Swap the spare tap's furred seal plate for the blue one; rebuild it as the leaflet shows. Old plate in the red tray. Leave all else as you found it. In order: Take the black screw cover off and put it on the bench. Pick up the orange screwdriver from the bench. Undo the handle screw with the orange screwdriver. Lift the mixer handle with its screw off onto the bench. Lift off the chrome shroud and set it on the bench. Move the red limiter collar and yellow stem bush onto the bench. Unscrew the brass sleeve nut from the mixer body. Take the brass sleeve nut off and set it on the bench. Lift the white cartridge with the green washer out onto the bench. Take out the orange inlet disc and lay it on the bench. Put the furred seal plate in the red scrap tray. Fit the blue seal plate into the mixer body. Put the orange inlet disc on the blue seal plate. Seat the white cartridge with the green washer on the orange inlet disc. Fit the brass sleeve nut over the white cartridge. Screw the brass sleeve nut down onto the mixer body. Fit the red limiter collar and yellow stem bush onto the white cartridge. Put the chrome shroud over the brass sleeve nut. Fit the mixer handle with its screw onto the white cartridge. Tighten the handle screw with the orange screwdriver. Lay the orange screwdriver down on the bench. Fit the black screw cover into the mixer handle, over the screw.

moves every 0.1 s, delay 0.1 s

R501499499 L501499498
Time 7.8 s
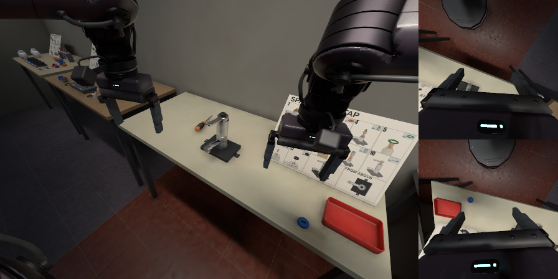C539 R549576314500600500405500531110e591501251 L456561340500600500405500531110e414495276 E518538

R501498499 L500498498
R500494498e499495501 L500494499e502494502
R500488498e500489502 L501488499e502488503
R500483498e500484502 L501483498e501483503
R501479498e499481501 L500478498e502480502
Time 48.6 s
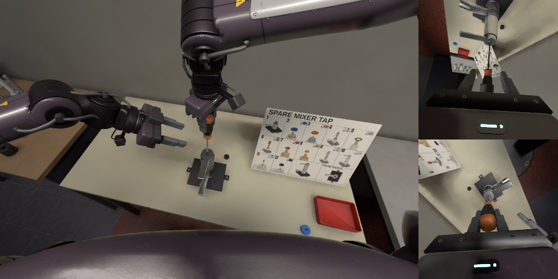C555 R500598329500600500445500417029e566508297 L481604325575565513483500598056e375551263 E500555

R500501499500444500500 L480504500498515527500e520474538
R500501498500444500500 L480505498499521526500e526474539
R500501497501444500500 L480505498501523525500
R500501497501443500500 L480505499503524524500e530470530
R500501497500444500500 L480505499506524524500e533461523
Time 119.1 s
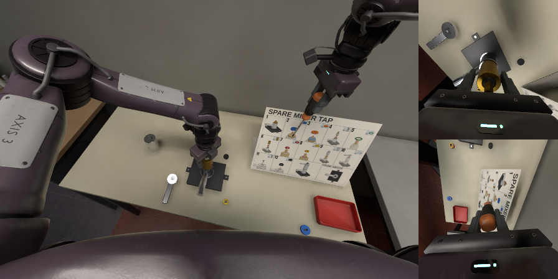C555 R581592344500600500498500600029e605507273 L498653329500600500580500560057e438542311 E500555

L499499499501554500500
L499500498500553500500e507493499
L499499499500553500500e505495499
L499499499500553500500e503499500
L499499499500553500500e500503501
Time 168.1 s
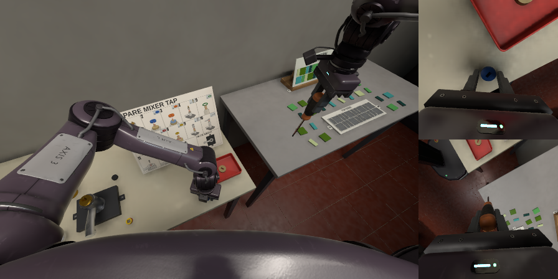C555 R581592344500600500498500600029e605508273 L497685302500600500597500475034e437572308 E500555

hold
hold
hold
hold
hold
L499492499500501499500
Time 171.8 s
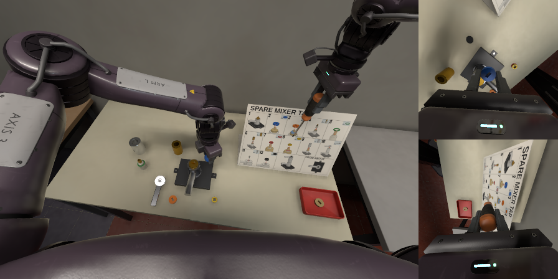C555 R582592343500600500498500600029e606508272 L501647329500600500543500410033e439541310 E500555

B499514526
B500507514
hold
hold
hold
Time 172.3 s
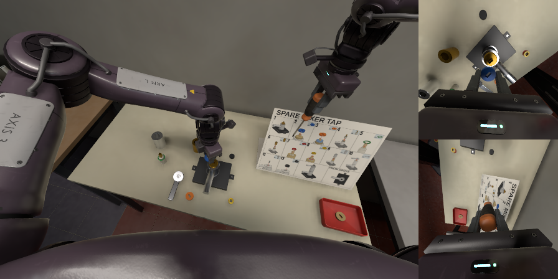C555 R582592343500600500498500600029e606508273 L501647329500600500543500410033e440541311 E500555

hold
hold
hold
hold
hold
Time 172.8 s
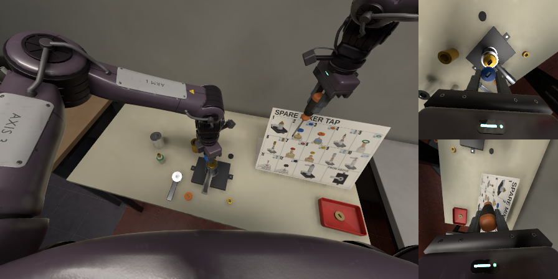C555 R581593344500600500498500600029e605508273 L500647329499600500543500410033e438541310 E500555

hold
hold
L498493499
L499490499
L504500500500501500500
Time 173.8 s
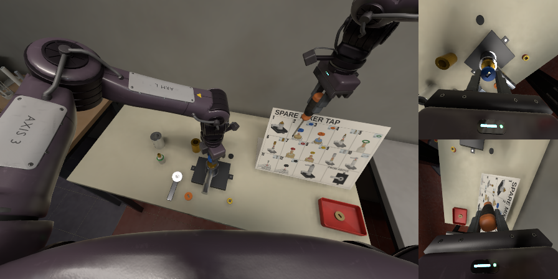C555 R581593344500600500498500600029e605508273 L504651330499600500541500409033e442544311 E500555

L498499498
hold
hold
hold
L499503499500504500500
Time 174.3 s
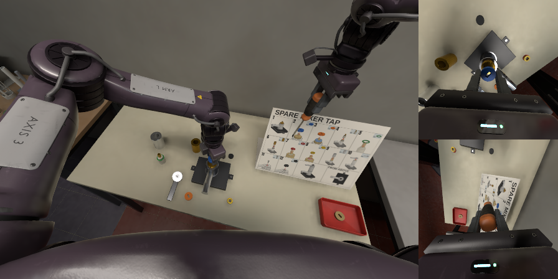C555 R581593344500600500498500600029e605508273 L504651330499600501541501409033e443544311 E500555

L498506499500507500500
L499508499500505499500
L499508499
L498505498
hold
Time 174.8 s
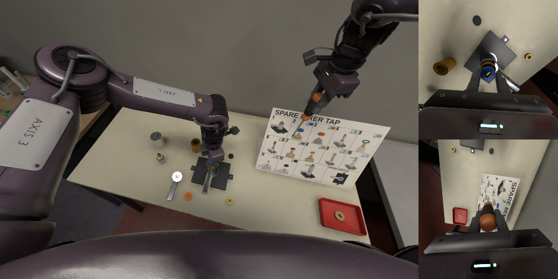C555 R581593344500600500498500600029e605508273 L504655330500600500535500406033e443546311 E500555

hold
hold
L499502499
L499506499
L499508499
L500507499
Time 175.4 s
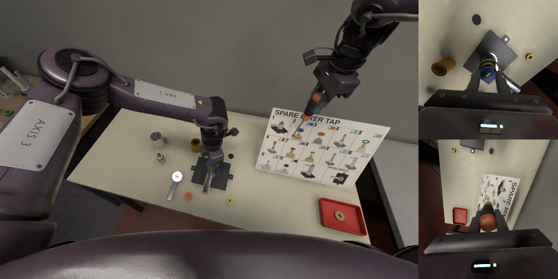C555 R581593344500600500498500600029e605508273 L504657330500600500535500406033e444547311 E500555

hold
L499500499
hold
hold
L498500499500500500514
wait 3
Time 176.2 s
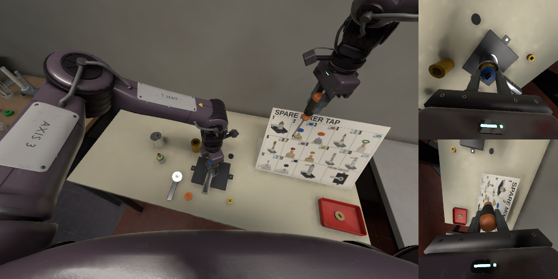C555 R581593344500600500498500600029e605508273 L504659330500600500535500406033e444548311 E500555

hold
hold
L500494499
L500486498
L497479496
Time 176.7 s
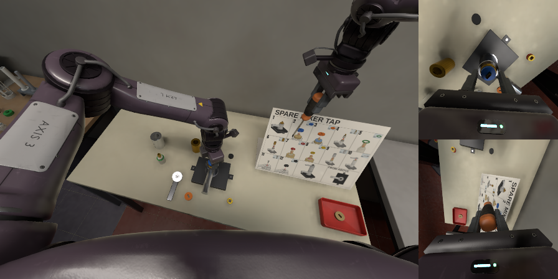C555 R581593344500600500498500600029e605508273 L504657330500600500535500406047e444548311 E500555

L493475492500499500500
L484479483500498500504
L473491471499497500500
L466505464499496500500
L465516463500495500500
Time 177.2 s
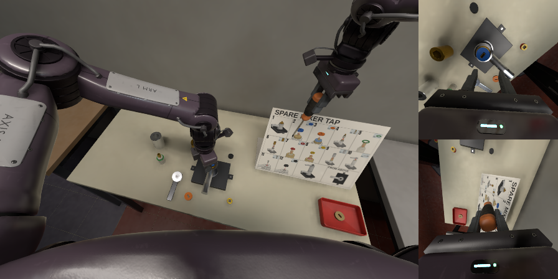C555 R581593344500600500498500600029e605508273 L495649321500600500538500408051e434541310 E500555

L468525466500495500500e477512496
L473532469500496500500
L478538474500496500500
L483543480500496499500
L488540487500496499500e492534496
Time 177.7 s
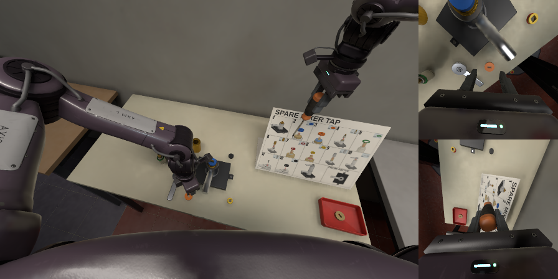C555 R581592344500600500498500600029e605508273 L481666305500600500546500411051e422549308 E500555

L493531494500497500500e493530496
L496519497
hold
L500501499
hold
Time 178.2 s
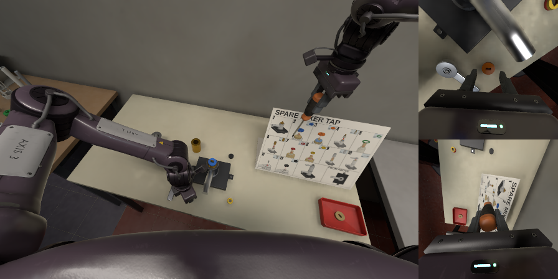C555 R581593344500600500498500600029e605508273 L478678302500600500549500413051e420562307 E500555

hold
L499499499
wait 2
L500507499500499500500
L500515499e500517497
L499516499e498518496
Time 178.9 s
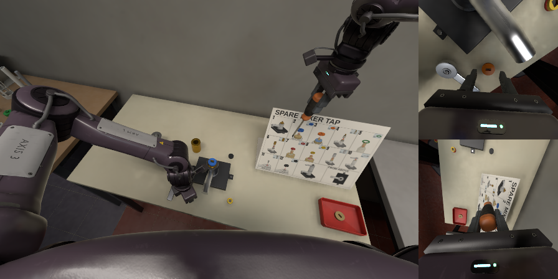C555 R581593344500600500498500600029e605508273 L478679303500600500550500413051e420563307 E500555

L498513499e498515496
L499507499
hold
hold
L499499499500500500460
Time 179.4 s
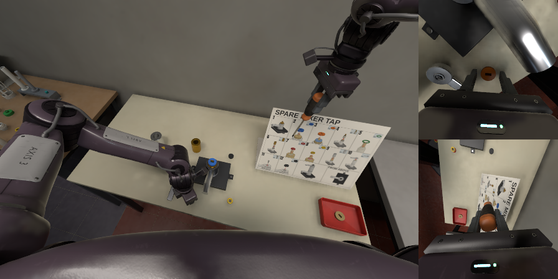C555 R581593344500600500498500600029e605508273 L478685302500600500550500413051e420569305 E500555

L499499499500500500460
L499499499500500500460
hold
hold
L500500499500500500460
hold
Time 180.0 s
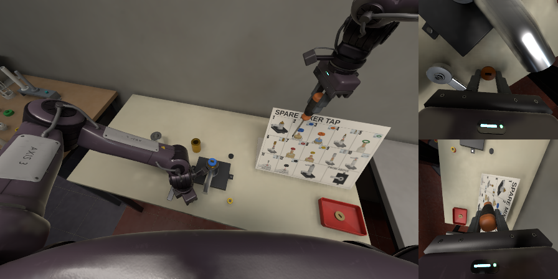C555 R581593344500600500498500600029e605508273 L478685302500600499550500413033e420569305 E500555

hold
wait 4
L499491499500499499500
L499481500500497499500
L501469502500491500500
L503459503500486501500
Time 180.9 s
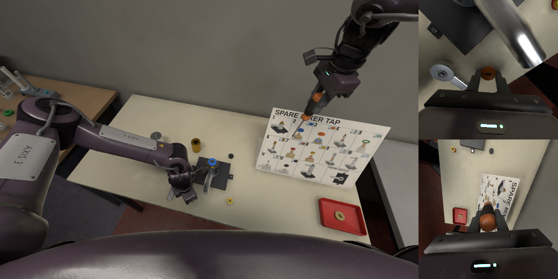C555 R581593344500600500498500600029e605508273 L478681303501600500551499414033e418567305 E500555

L506455507500483501500
L511455512500481500500
L517458518500481500500
L522463523500481501500
L527471528500481501500e527486510
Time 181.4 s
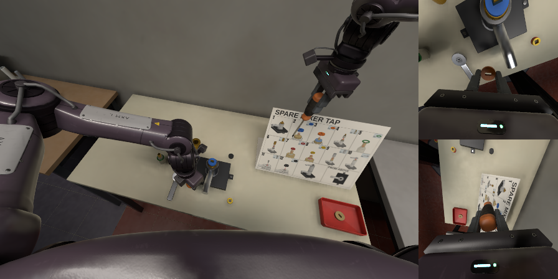C555 R581593344500600500498500600029e605508273 L484657309501600500576499435033e417557306 E500555

L530480532500482500500
L531489534500482500500
L530498532500483500500e537498507
L522506523500487500500e532498505
L513508514501491499500e519501502
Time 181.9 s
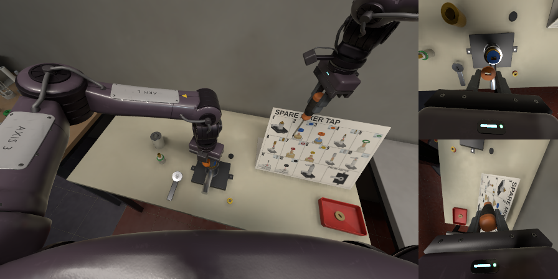C555 R581593344500600500498500600029e605508273 L500649326499600499594500466033e434552311 E500555

L505506506501495499500
hold
hold
hold
hold
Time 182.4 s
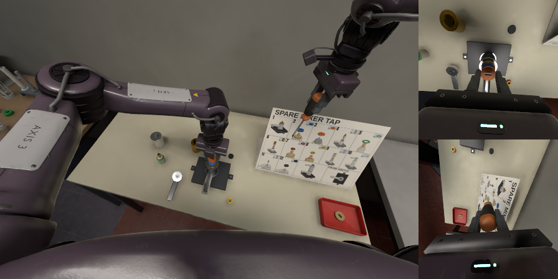C555 R581592343500600500498500600029e605508273 L504651330500600499597500474033e439553311 E500555

L499503499
L499506498500499500500
L498508498
L498508498
L499505499
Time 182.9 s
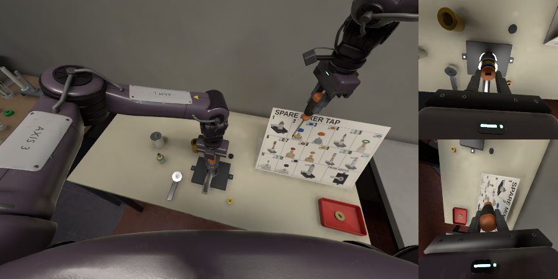C555 R581593344500600500498500600029e605508273 L504654330500600499597500475033e439554311 E500555

hold
hold
hold
L499502499
L499504499
L499503499
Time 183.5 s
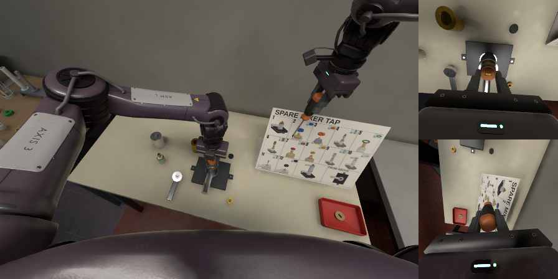C555 R581593344500600500498500600029e605508273 L504656330500600499597500475033e439555311 E500555

hold
hold
L499500499500500500514
hold
hold
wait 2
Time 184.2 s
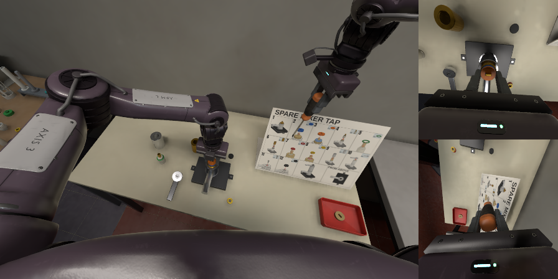C555 R581593344500600500498500600029e605508273 L504657330500600499597500475041e440556311 E500555

hold
L499495498
L499487498
L492484501
L479487504
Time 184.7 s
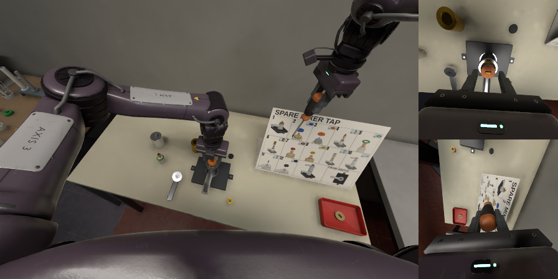C555 R581593343500600500498500600029e605508273 L504653330500600499597500475047e439555311 E500555

L465493507500500500504
L456500510
L452505511
L452506511501500500500
L453507511e471498490
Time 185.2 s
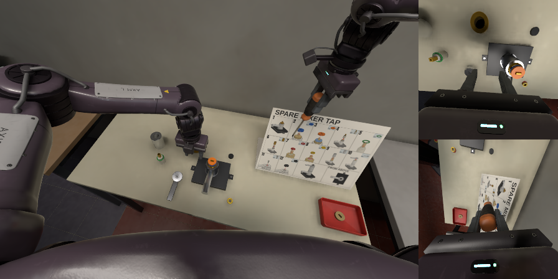C555 R581593344500600500498500600029e605508273 L483653335500600499597500475051e424552309 E500555

L453508510e473497490
L453509510500501500500
L453511510
L453512511
L455514510
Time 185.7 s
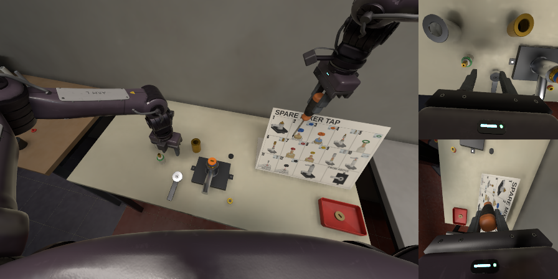C555 R581593344500600500498500600029e605508273 L457658342500600500596500474051e408551302 E500555

L463513508
L474512505
L486508503501500500500
L495504500
hold
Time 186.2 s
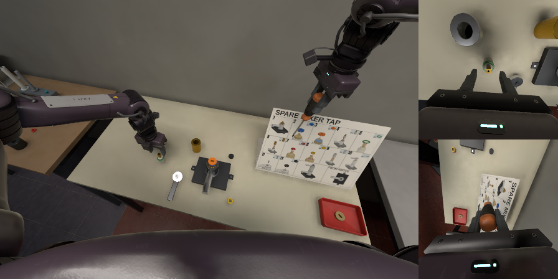C555 R582593344500600500498500600029e606508273 L443664346500600500596500474051e402554298 E500555

hold
hold
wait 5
L501499499
hold
hold
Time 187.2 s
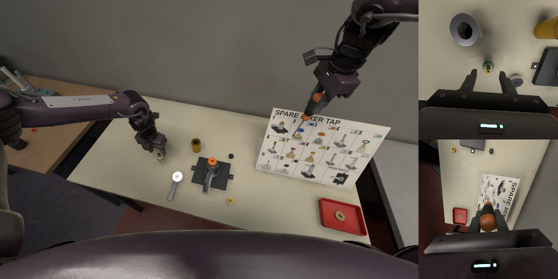C555 R582593344500600500498500600029e605508273 L443664346500600501596500473051e402554298 E500555

hold
L500507498500494500500
L500515498500489500500
L500522498500492500500
L500526499
L500527499
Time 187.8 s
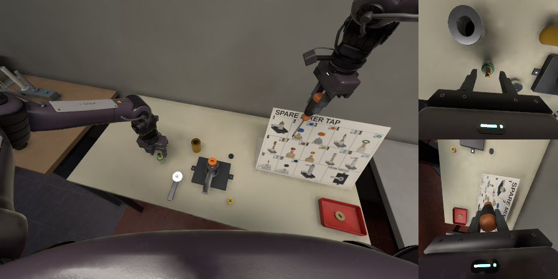C555 R582593344500600500498500600029e605508273 L443671346500600500599500484051e403558299 E500555

L500526499
L499520499e511510505
L500512499
L500504499
L500501498
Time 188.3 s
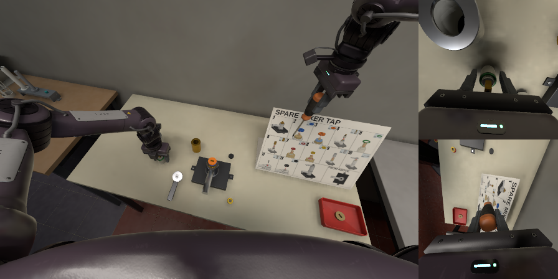C555 R582592343500600500498500600029e605508273 L443683346500600500599500484051e408564301 E500555

hold
L499499499500499500460
L500499499500499500460
L500499499500500500460
hold
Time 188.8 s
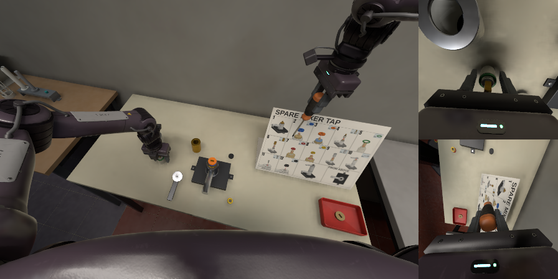C555 R582592344500600500498500600029e605508273 L443683346500600500599500485051e408564301 E500555

hold
L499499499500500500460
L500499499500500500490
L500499499500500500490
L500499499501500500490
hold
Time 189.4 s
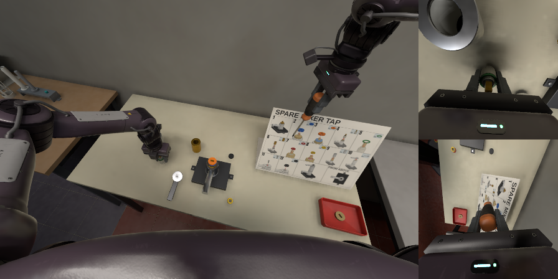C555 R582592343500600500498500600029e605508273 L443683346500600500599500484034e408564301 E500555

L499499498500500500500
hold
hold
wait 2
L501491499
L505482498
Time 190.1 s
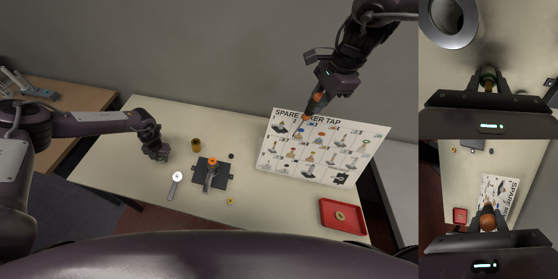C555 R582592343500600500498500600029e605508273 L443683345500600500599500484034e408564301 E500555

L517475495500501500500
L529471491500502500500
L537470489500502500500
L541471489500502500500
L543472489500502500500
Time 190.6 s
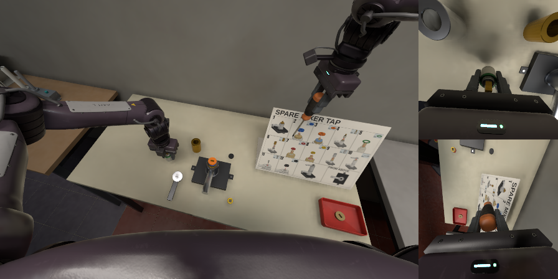C555 R582592343500600500498500600029e605508273 L457668342500600501598500482034e408558302 E500555

L543474488499502500500
L543475488499502500500
L543476487500503500500e527491511
L544477487500503500500e531490511
L545478487500502500500
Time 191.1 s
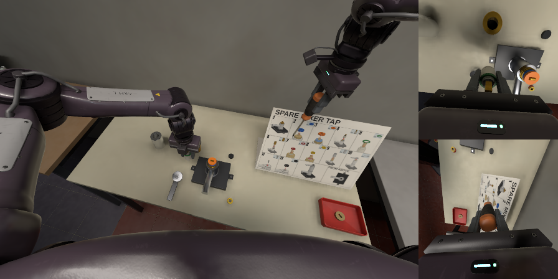C555 R581592343500600500498500600029e605508273 L481655336500600501597500477034e419553307 E500555

L545481487500502500500
L543486488500502500500e537493507
L532495491e533492504
L519504493500501500500e523498502
L508505497500501499500e510501501
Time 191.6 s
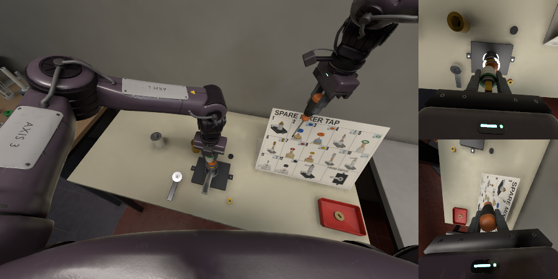C555 R581594344500600500498500600029e605508273 L502649330499600500597501474034e437550311 E500555

hold
L499498499
hold
hold
hold
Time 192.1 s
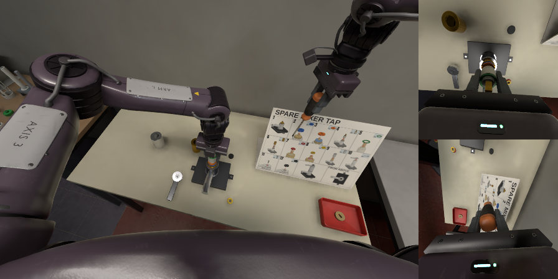C555 R581592344500600500498500600029e605507273 L504649330500600500597500474034e440549311 E500555

L499503499
L498507499
L498509499
L498508499
L498505499
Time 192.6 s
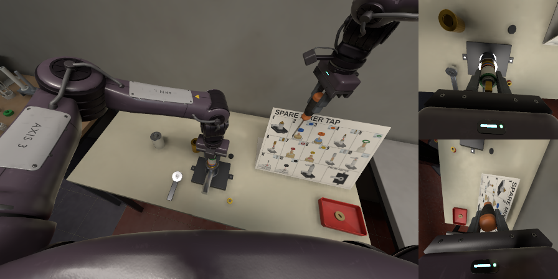C555 R581592344500600500498500600029e605508273 L504653330500600500597500474034e440551311 E500555

hold
hold
hold
L499502498
L499501498
L499501499
